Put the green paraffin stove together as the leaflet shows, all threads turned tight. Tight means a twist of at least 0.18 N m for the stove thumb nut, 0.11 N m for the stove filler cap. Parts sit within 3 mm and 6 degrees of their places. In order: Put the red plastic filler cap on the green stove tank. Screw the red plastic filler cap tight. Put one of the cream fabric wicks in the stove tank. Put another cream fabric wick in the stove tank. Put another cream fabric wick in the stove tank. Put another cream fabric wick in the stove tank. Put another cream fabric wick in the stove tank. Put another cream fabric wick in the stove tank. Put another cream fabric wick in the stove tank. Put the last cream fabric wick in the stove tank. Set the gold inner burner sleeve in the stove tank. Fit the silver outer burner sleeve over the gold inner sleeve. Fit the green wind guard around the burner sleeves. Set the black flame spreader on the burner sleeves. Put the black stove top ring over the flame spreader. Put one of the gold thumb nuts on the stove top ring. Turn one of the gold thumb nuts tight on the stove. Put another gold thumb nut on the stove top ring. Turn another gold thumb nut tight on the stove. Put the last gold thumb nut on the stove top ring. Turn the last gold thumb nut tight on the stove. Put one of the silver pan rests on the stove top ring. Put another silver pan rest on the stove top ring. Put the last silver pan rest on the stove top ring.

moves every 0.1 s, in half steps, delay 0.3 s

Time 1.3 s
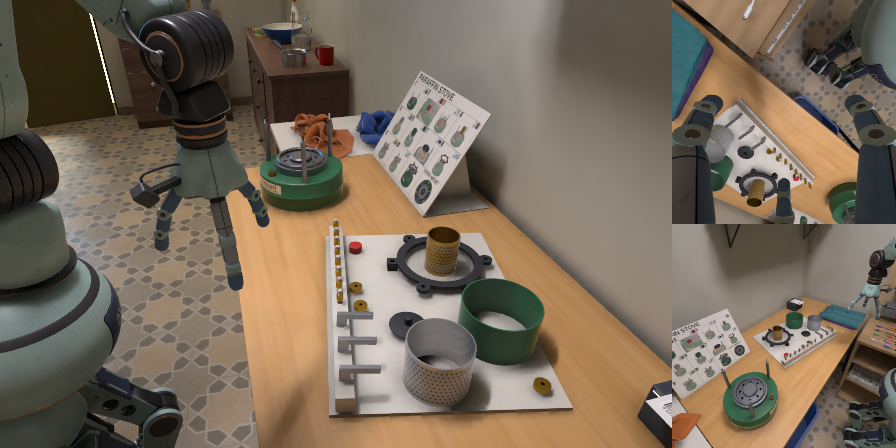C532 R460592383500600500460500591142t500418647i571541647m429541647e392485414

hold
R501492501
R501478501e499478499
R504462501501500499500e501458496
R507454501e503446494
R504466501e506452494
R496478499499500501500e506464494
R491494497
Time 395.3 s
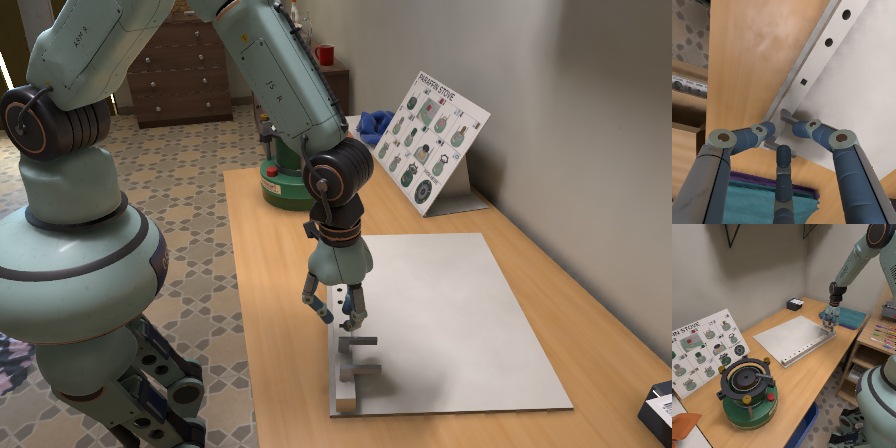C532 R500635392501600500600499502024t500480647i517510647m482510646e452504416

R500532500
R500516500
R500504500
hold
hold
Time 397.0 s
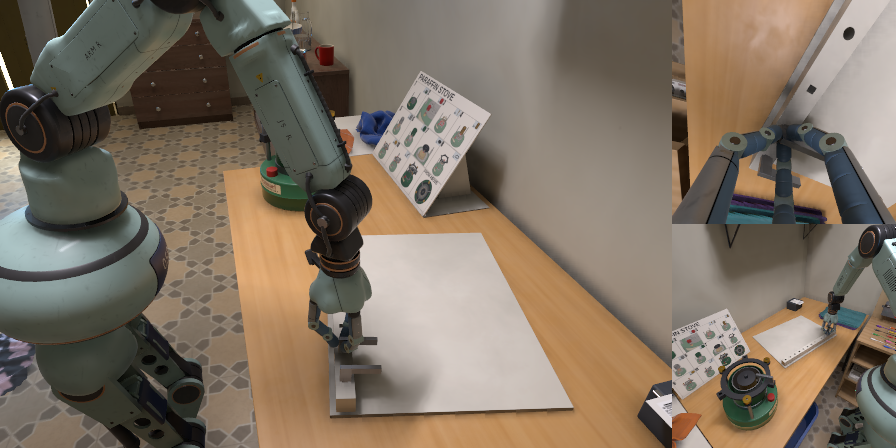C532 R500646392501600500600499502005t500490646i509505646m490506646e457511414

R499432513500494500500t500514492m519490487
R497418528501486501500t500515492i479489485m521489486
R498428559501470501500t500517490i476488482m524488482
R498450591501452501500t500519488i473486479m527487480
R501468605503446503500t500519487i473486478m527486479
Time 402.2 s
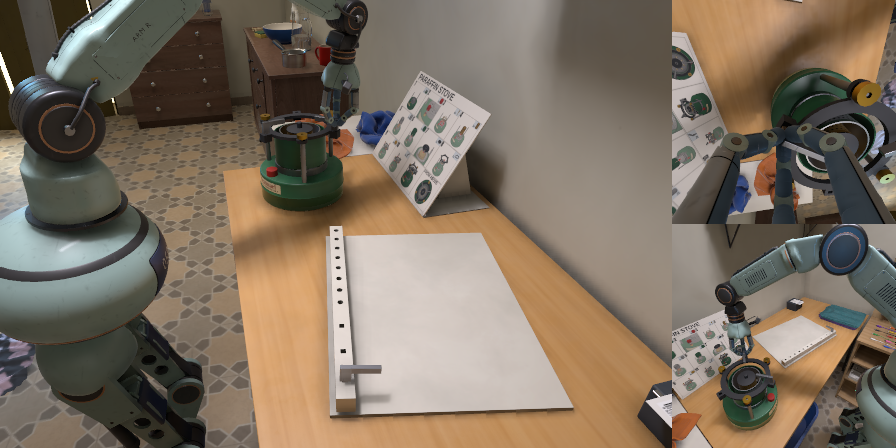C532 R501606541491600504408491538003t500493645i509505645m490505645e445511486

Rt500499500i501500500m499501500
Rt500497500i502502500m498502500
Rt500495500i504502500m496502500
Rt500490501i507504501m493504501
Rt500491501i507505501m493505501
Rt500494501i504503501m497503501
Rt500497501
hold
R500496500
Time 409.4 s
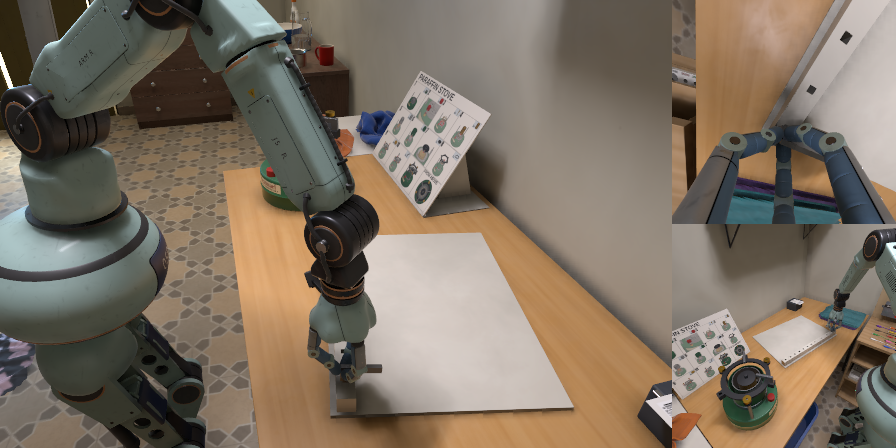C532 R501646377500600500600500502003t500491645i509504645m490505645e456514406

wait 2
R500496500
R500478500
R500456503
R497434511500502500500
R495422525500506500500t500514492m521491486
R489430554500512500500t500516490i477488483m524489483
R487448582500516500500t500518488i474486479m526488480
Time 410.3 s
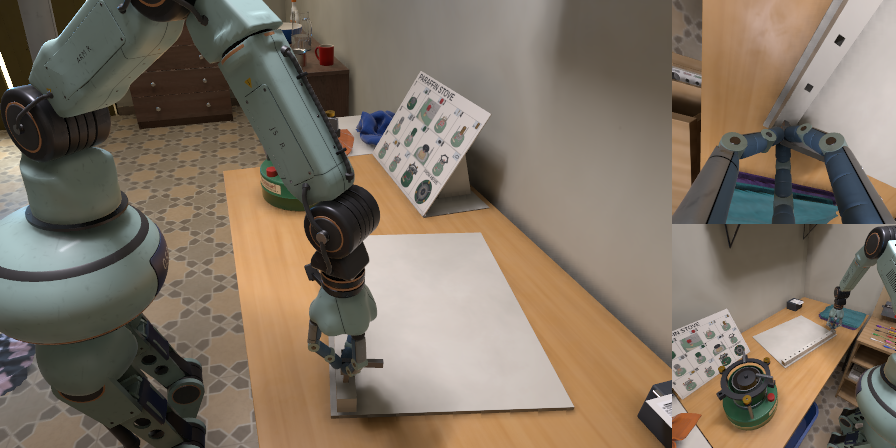C532 R501639377500600500600500502003t500492645i508504645m490504645e452508408

R485464598499520499500t500520486i472485476m529486477
R484472602499522499500t500520487i472485477
R482474603501522499500t500520487i471484476m529486477
R481474605501522499500t500521486i470484474m530486475
R482476603500520500500
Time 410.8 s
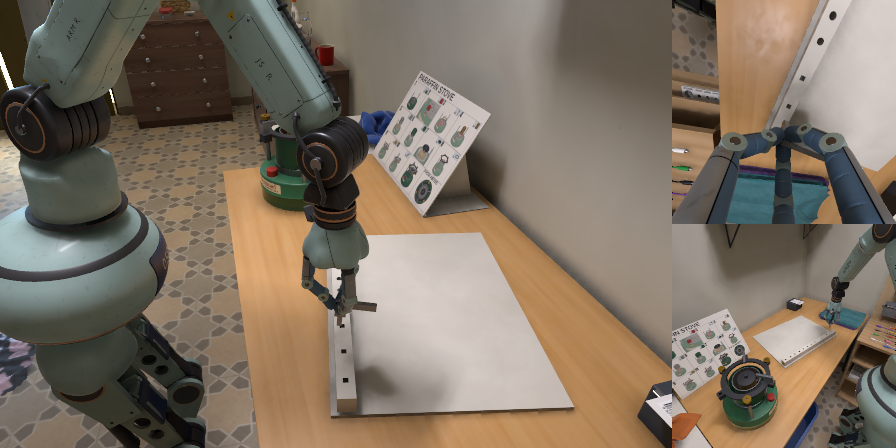C532 R498624396501600498599498488002t500493644i508504645m491504645e444495423

R484476605500520500500
R484474605501522499500t500520487i470484475
R484474602501522499500
R482474603500522500500
R484476602500522500500t500519487i470486475
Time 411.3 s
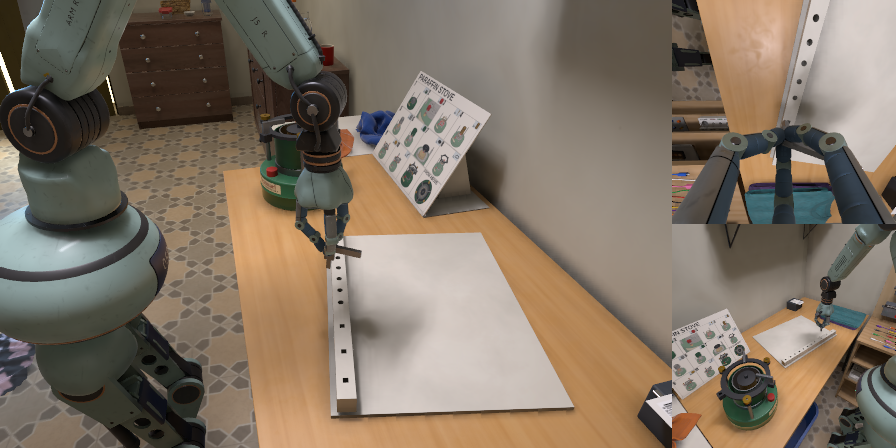C532 R494617425502600497595497468002t500493644i508504645m491505645e436487437

R484476605501522499500
R482474606500522497500t500518488i470487476m529486476
R481474605501522499500
R482474603500522500500
R484474602500522500500
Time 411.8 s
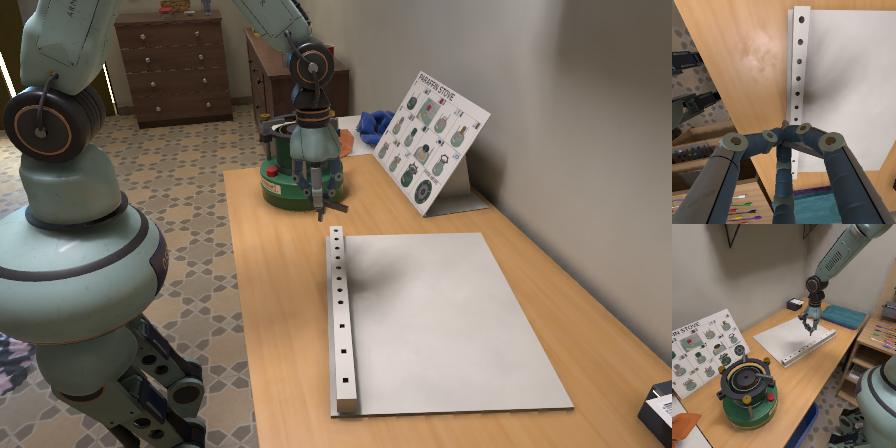C532 R490610454503600495586495449001t500493644i508503645m491505645e428483449

R485474603501522499500
R484476602501522499500
R482476603501522499500
R484476605500522500500
R484476602500522500500
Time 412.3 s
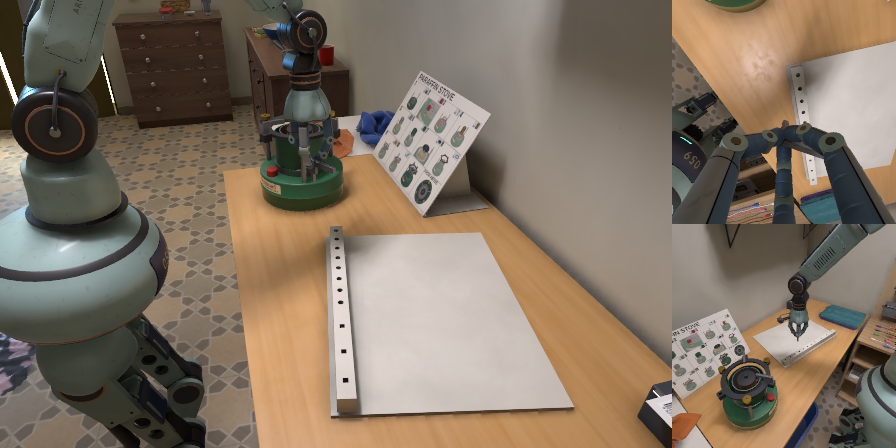C532 R485603482503600494574493433001t500493644i508503645m491505645e424483458

R484474602500522497500i470488476
R482474603500522497500
R482476603500520500500
R484476605500522500500
R484474602501522499500
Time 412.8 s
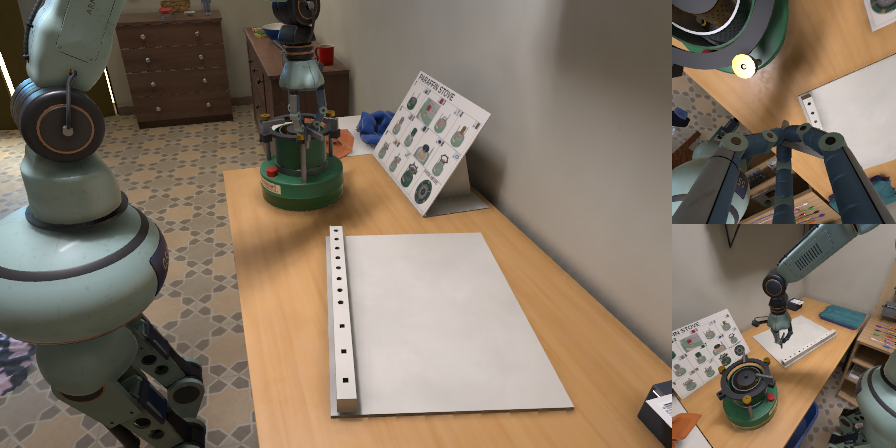C532 R482597508503600492559492420001t500493644i508503645m491505645e424485467

R484474602501520499500
R482474603501522499500
R484476602499522499500t500517489i469489476
R482476603499520499500
R484476605500520497500
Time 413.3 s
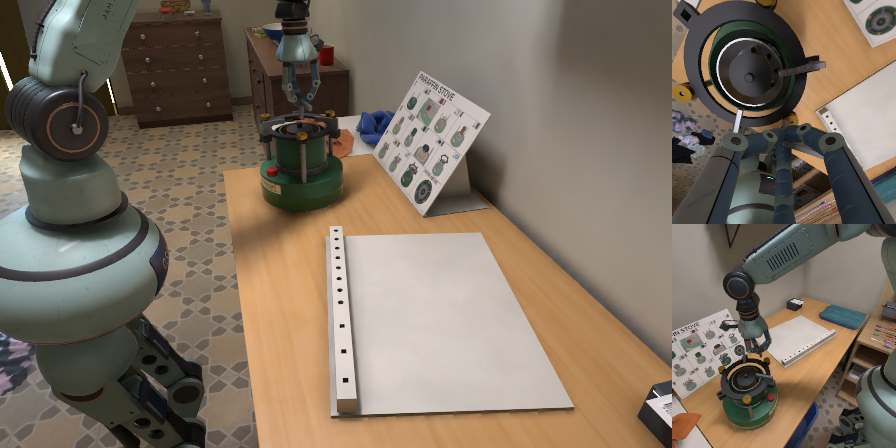C532 R477589539503600491540490409001t500493644i508504645m491505645e425494484

R484482605501522499500
R482496601501522499500m530485475
R486528579500516500500
R492556557500512500500
R496560530
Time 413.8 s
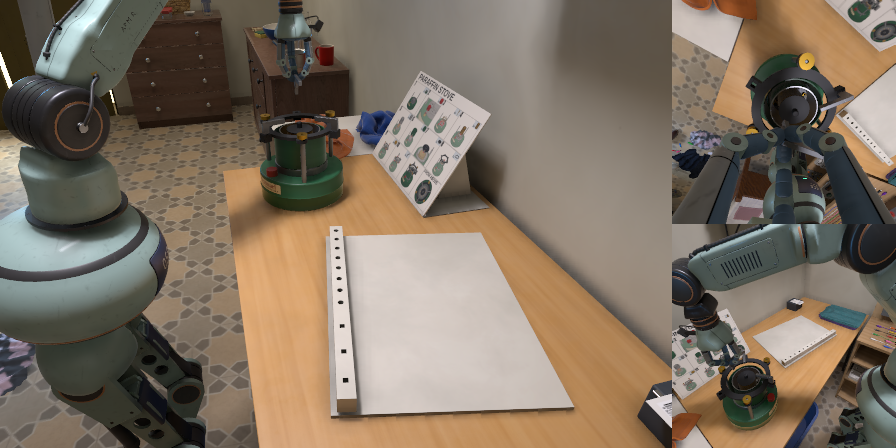C532 R473583568502599489520489403001t500493644i508504645m491505645e427511503

R500546508501502499500
R500524500
hold
Rt500514491i471491478m528487477
Rt500509495i476494485m523490484
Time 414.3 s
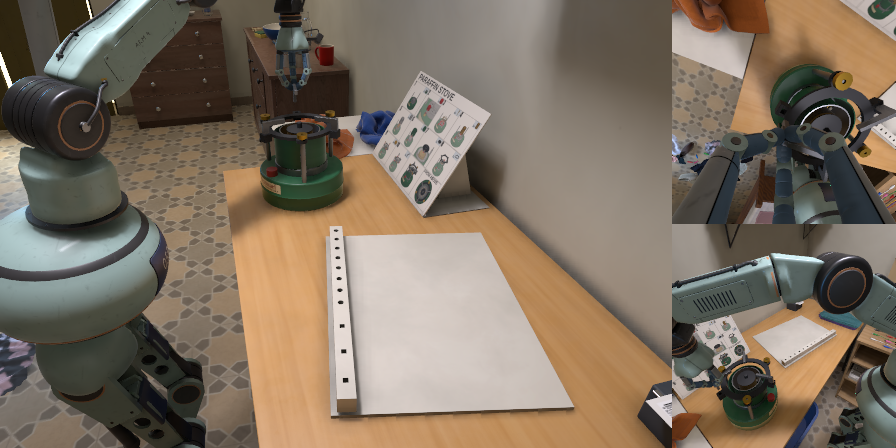C532 R471595578501599488513488402001t500493644i508504645m491505645e428521510

R503502500
R503516503i475494484m524490483
R504530504497500500500
R503532503
R501524501
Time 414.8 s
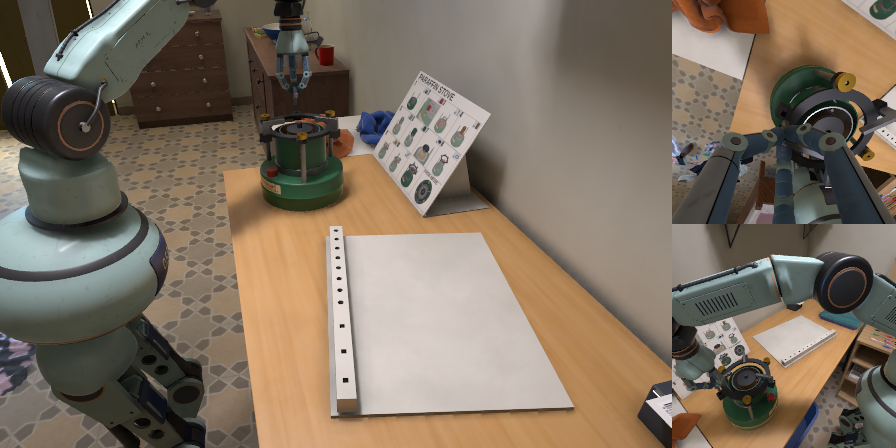C532 R472597578502599489513489401002t500493644i508504645m491505645e428522510

R499512499t500509495i476495485m523490484
Rt500511494i473493482m525489481
R500500500t500513492i471492479m528487478
Rt500515490i469490476m530486475
Rt500515491m529486476
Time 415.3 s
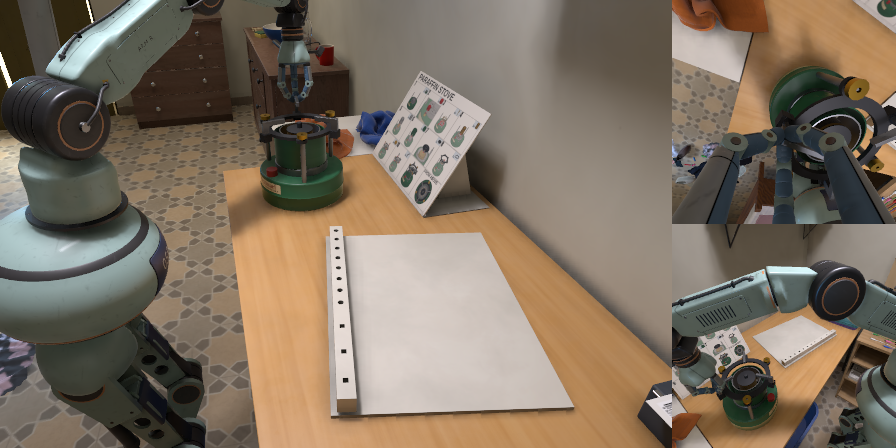C532 R472603579502599488513488402002t500493644i508504645m491505645e429525512

R500508500
R500514500m530486475
R500516500
R500516500
R500510500
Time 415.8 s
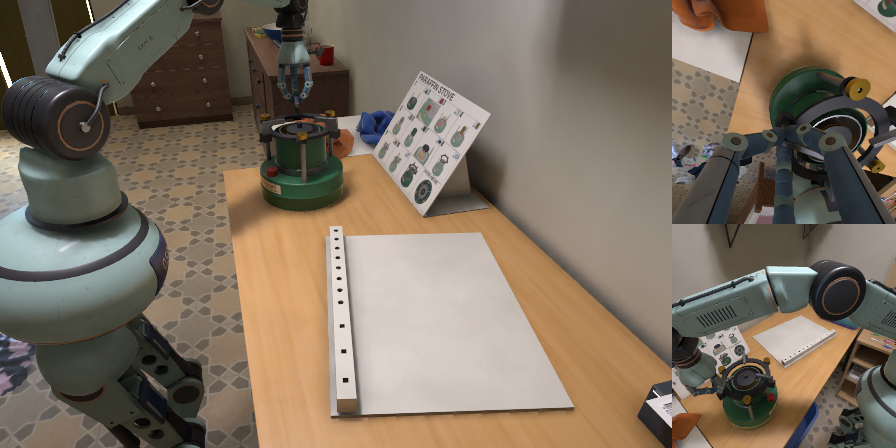C532 R472604579502599488513488402002t500493644i508504645m491505645e429525512

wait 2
Rt500507496i483494490m517492489
Rt500499500i499500500m501500500
Rt500498500i502501500m498501500
Rt500496500i503502500m497502500
Rt500488501i509506500m491505500
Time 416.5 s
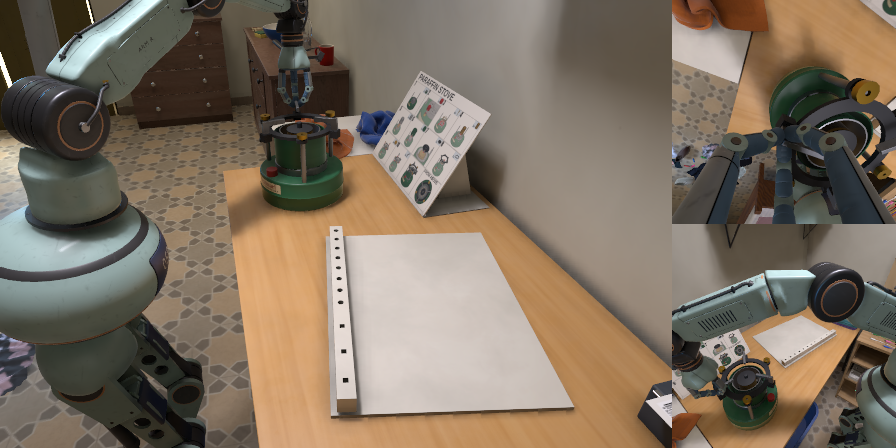C532 R472606579502599488513488402003t500492644i509504645m490506645e429526512

Rt500475501i522514500m478513500
Rt500475502i521513501m480512501
Rm486508501
hold
hold
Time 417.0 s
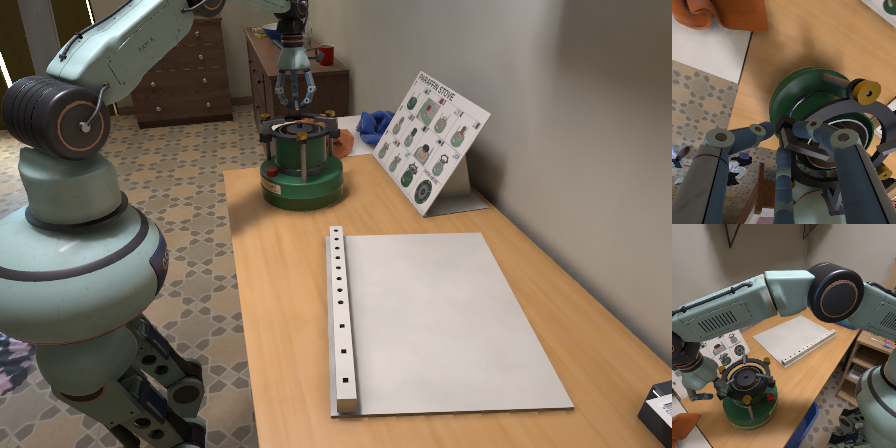C532 R472607579502599488513488402045t500470646i526515646m473516646e429526512

Rt500499500
hold
R501490499
R499470496
R489456483
R476448462
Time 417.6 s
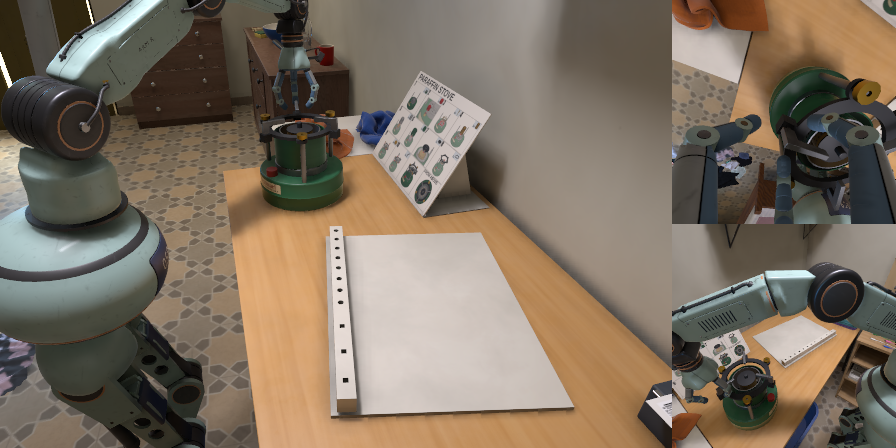C532 R472606579502599488513488402059t500462647i533519646m467519646e429526512

R464454439
R456474423
R450488411
R448492413
R448492413
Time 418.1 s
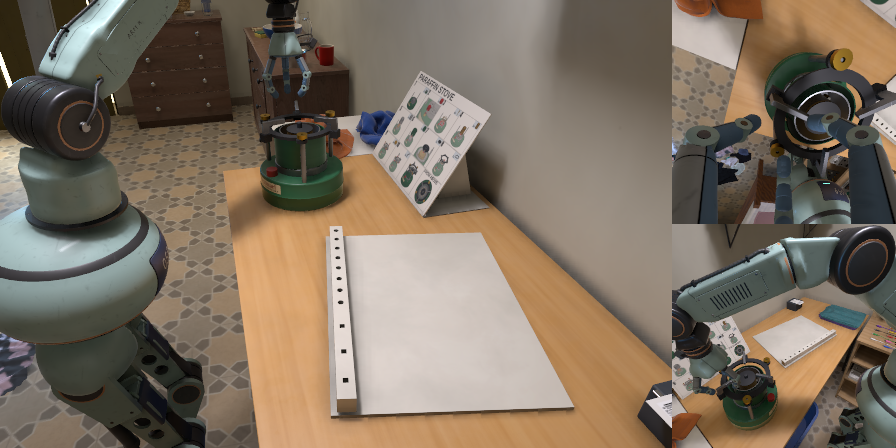C532 R465595567502599488513488402059t500462647i533519646m467519646e424506501

R448492410
R451492416
R454492421
R460494435
R473496454
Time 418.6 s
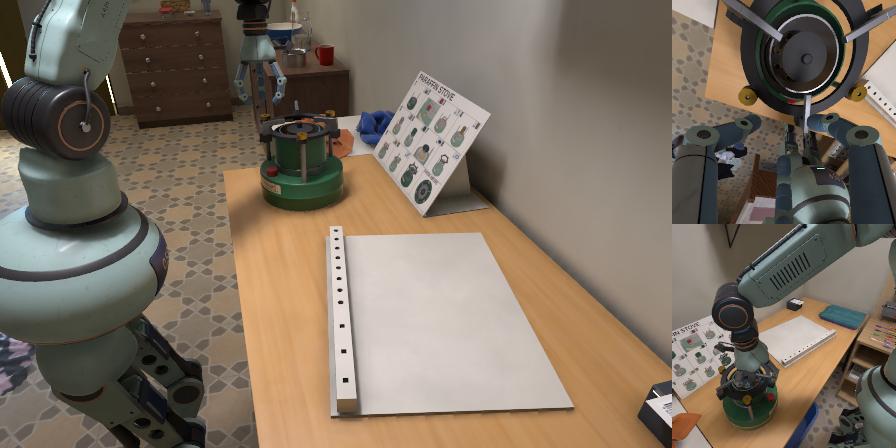C532 R450593543502599488513488402060t500462647i533519646m467519646e414488482

R483498472
hold
R499500499
hold
hold
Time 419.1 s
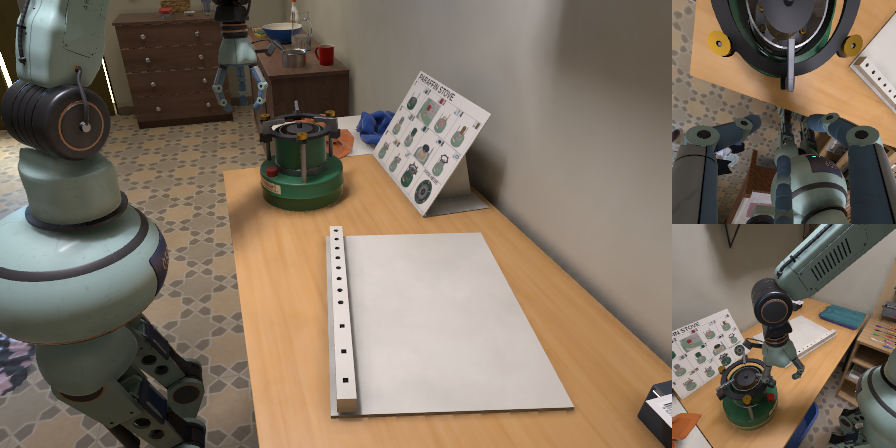C532 R443592532502599488513488402060t500462647i533519646m467519646e409482474

hold
hold
hold
hold
hold
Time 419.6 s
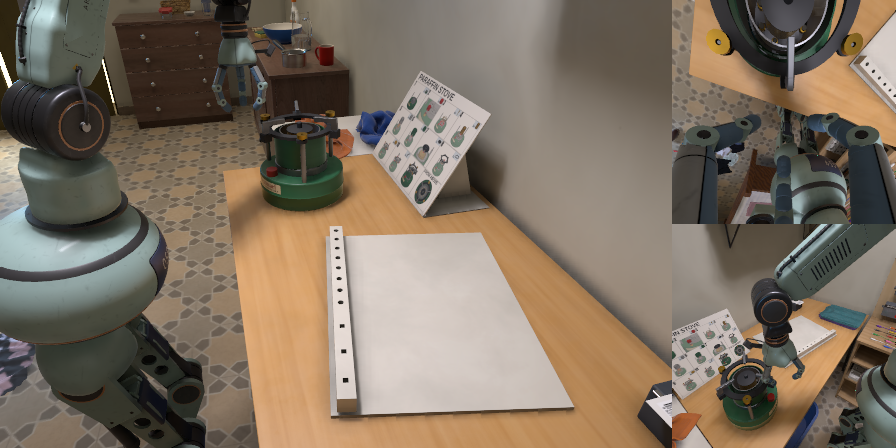C532 R443592532502599488513488402060t500462647i533519646m467519646e410482474

hold
hold
hold
hold
hold
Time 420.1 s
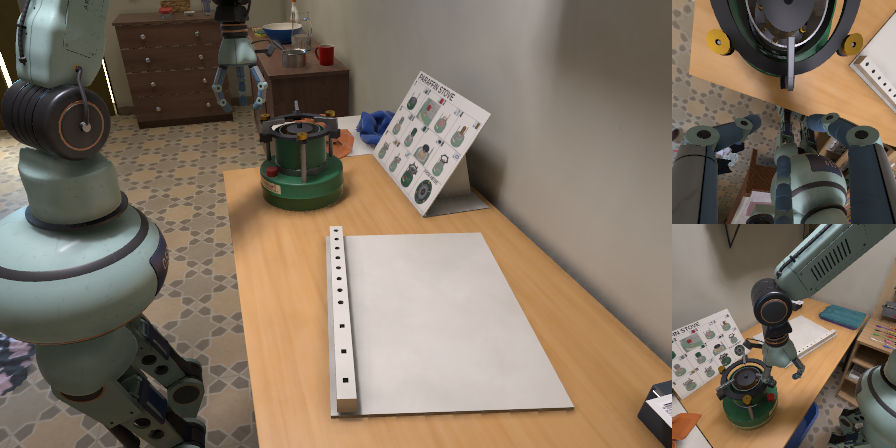C532 R443592532502599488513488402060t500462647i533519646m467519646e410482474

done
